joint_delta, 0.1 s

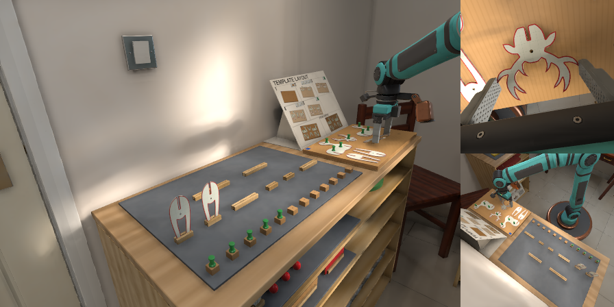R joints 32 8 102 0 70 132, 622 -354 53, 0 0 -100, 27 -96 0, 104. Base. Camera 47 574 377, 83 -43 -35, -48 -88 -6

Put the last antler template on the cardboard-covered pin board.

R505500521498481496495 B500500500
